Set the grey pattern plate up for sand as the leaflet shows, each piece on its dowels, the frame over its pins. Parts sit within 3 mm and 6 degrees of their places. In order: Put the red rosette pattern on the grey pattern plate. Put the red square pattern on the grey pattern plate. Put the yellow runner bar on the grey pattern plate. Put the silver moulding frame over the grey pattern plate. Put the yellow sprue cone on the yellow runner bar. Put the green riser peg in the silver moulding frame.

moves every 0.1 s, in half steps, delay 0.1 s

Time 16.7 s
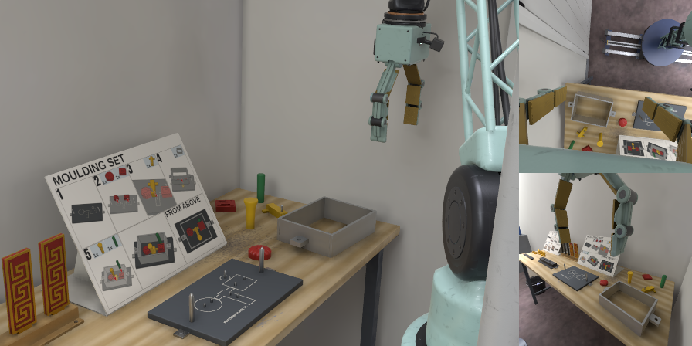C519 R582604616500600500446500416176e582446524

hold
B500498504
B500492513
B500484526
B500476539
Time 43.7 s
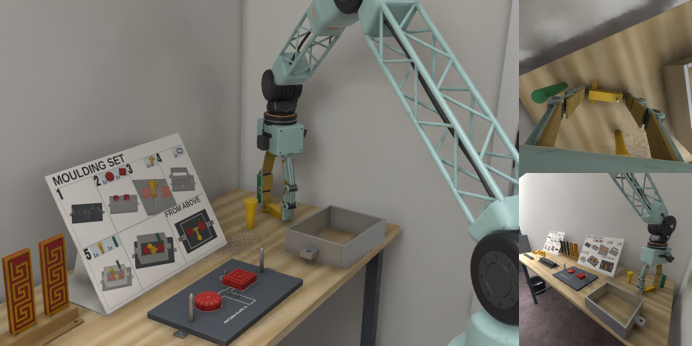C519 R519676687499600500548500412104e559523599

hold
hold
hold
hold
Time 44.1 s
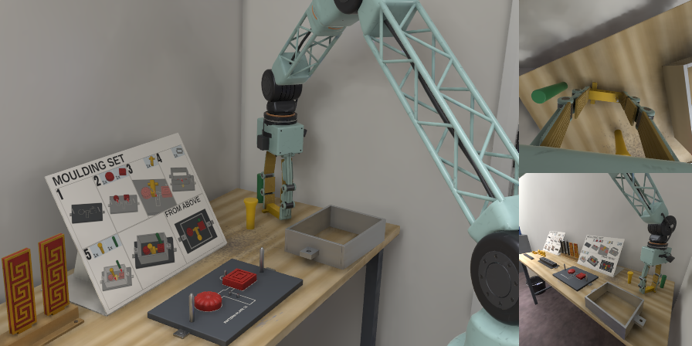C519 R519676687499600500548500412079e559523599

R500498500
R500486500
R500470500
R499442494500498500500
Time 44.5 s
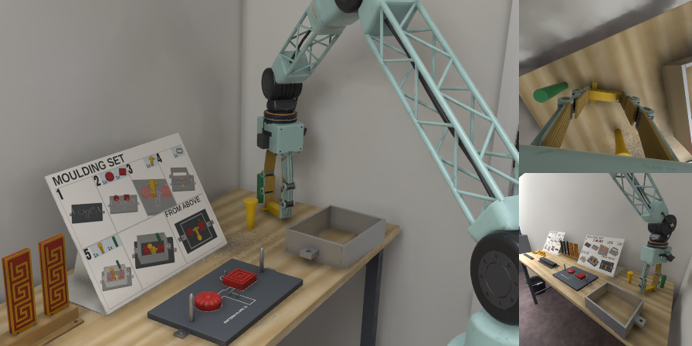C519 R519674687499600500548500412079e559522599

R498420483500496500500
R493410461499494498500
R489418440499490498500
R486438419497488497500
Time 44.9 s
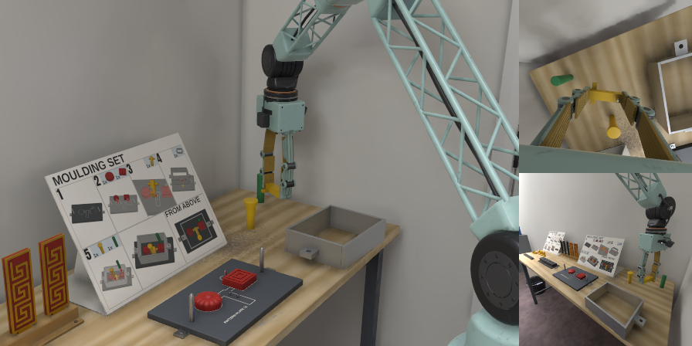C519 R518657681499600501551501414079e561512591

R483456406496488499500
R478478398496488499500
R479488395496488499500
R480494393496488499500
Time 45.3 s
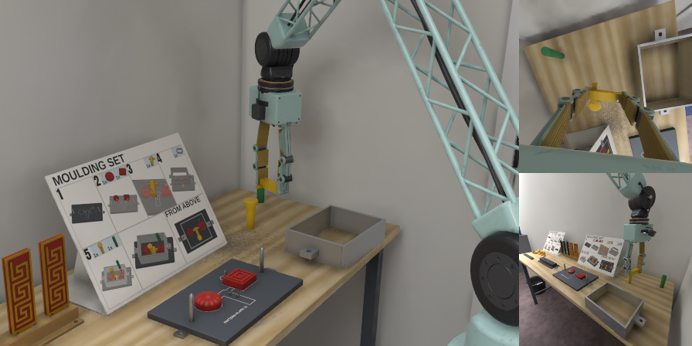C519 R514649658500600502560502420079e561496572

R480498393494488499500
R480502393494488499500
R480502393496488499500
R480500393496488501500
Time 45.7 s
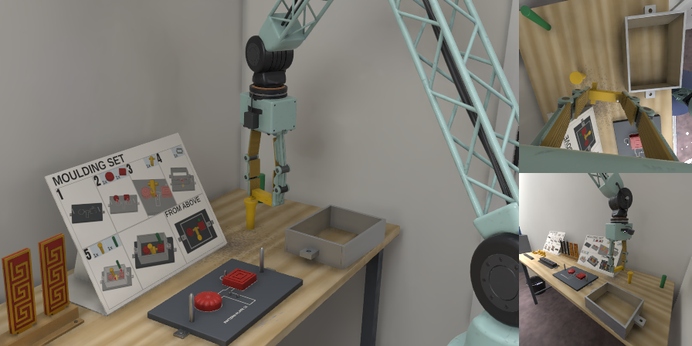C519 R509649635500600502567501425079e560488558

R480500393496486501500
R482500393494486501500
R480500393496488499500
R480500393496488499500
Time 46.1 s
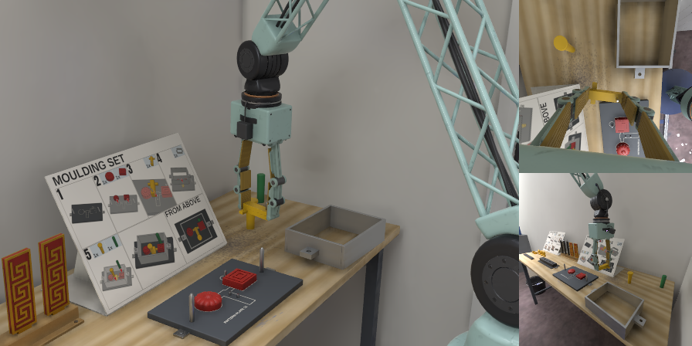C519 R506648615500600502573502432079e559483548

R480500393496488499500
R480502393496488501500
R480502393494488501500
R479506395494488501500
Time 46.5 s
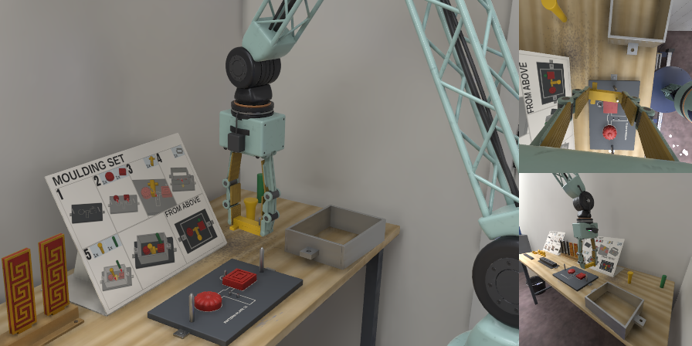C519 R501649592500600502579501438079e558478535

R479512395494488501500
R482524401496488501500
R483536414496490501500
R486550435496494501500
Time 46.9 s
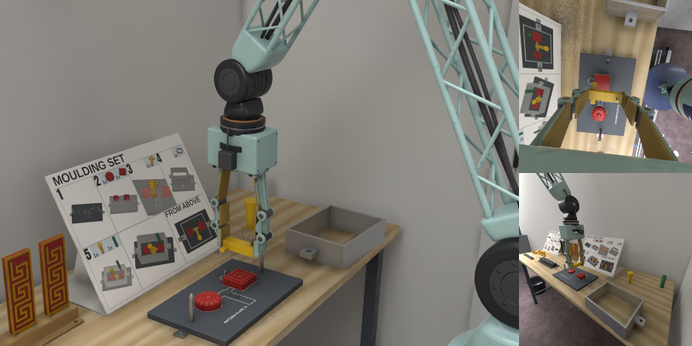C519 R497652570500600502584501446079e556475525

R492558457
R497548477496498501500
R500532492
R500518500
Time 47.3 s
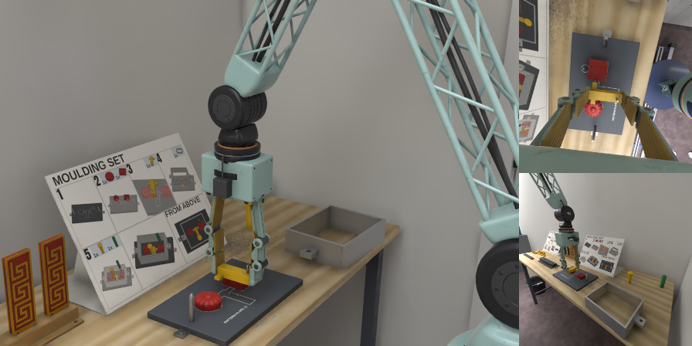C519 R496662562500600500585500448079e548478525

R500512502
R500506500
hold
hold
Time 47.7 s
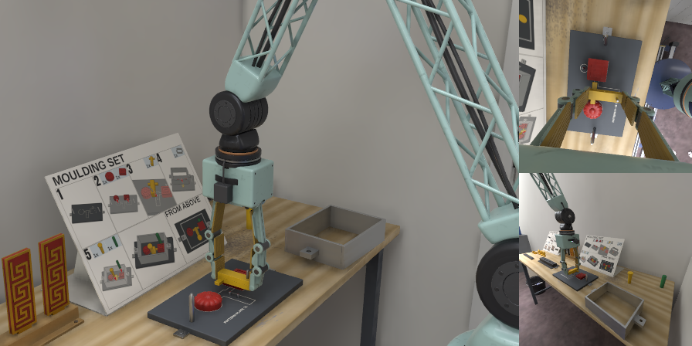C519 R496665562500600500585500448079e547480527

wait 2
R500508500
R500516498500502500500
R498522500
R500520500
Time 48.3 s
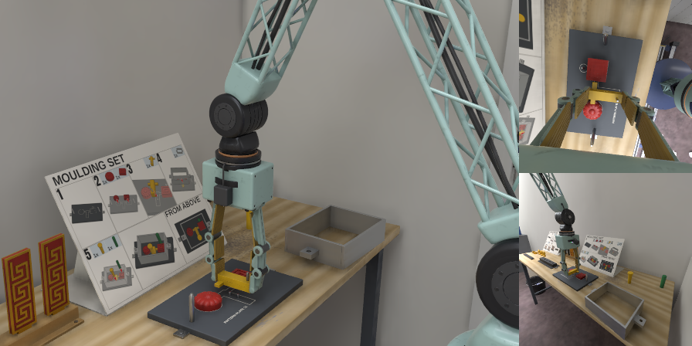C519 R496667562500600500585500447079e545480527

R500520500
R500518500
R500516500
R500514500
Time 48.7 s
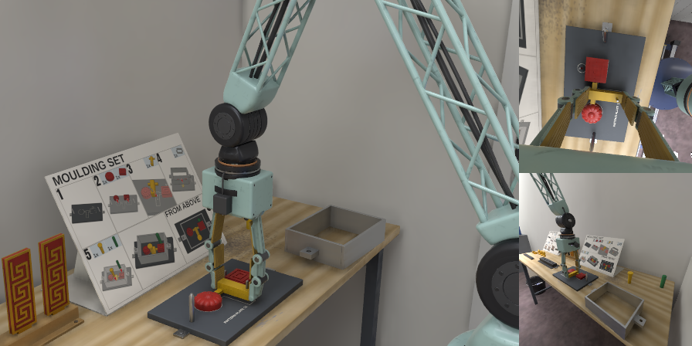C519 R496671562500600500585500447079e542483530

R500508500
hold
hold
R500502500500500500513
hold
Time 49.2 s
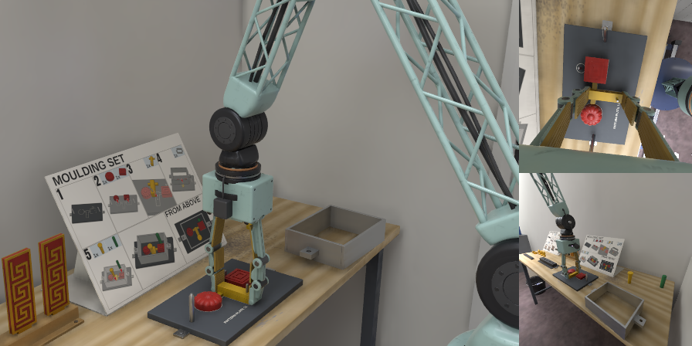C519 R496672562500600500585500447079e541483530

hold
hold
R500492500
R500478500
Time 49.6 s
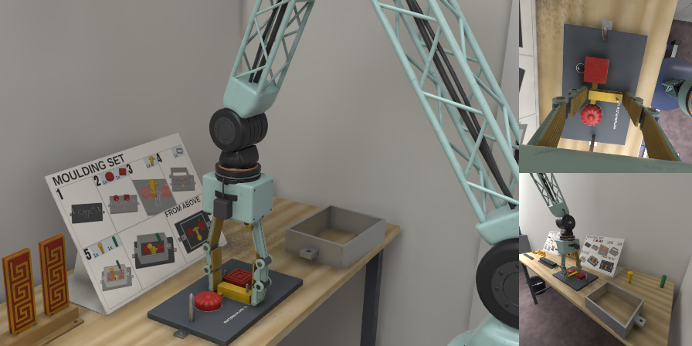C519 R496673562500600500585500447092e541483530

R503454503
R510430511
R525422533500500500540
R544436559500502500540
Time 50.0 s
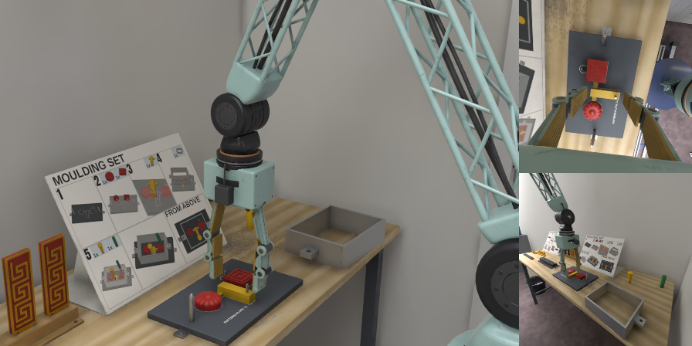C519 R497663563499600500585501447092e548479526

R560458578498502500540
R568476586499502498540
R569488590501504496540
R569496592503504497540
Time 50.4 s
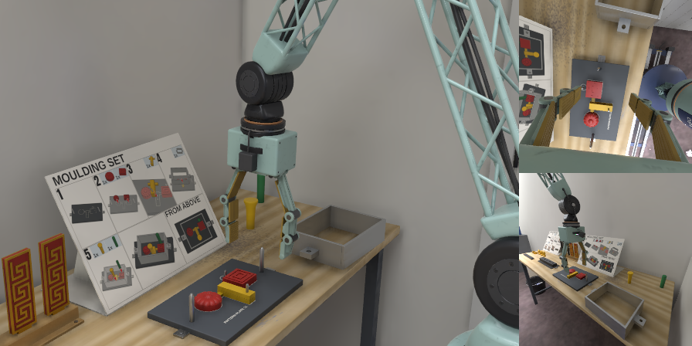C519 R508653578498600499584501446128e562474529

R571500590503502497534
R573502591503502497500
R571502592
R571502592
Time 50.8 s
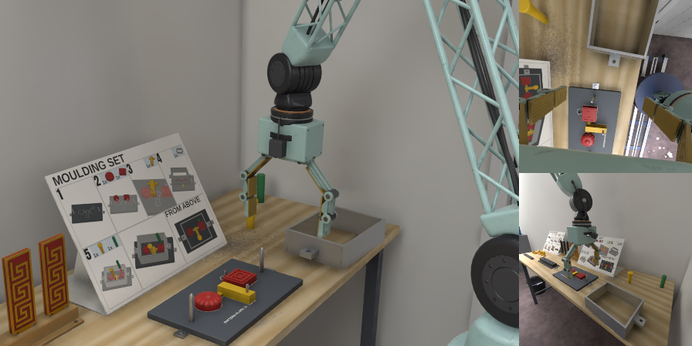C519 R523652597498600498583501445176e569476539

R571502592505504495500
R573504591
R571506590503504497500
R571510590
